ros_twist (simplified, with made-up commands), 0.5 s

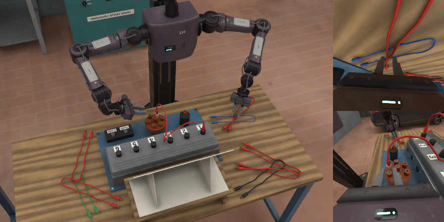R 409 -275 150, 0 90 -44, 100 0 0, 23. L 498 243 25, 36 -34 -87, 69 73 0, 23. Base. Camera 1624 -562 1590, -62 21 -76, 32 95 1

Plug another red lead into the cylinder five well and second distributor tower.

right_twist: {linear: {x: 0.000, y: 0.000, z: 0.000}, angular: {x: 0.00, y: 0.00, z: 0.00}}
right_gripper: {position: 0.023}
left_twist: {linear: {x: -0.003, y: -0.008, z: -0.027}, angular: {x: 0.00, y: 0.00, z: 0.01}}
left_gripper: {position: 0.027}
cmd_vel: {linear: {x: 0.000, y: 0.000}, angular: {z: 0.000}}
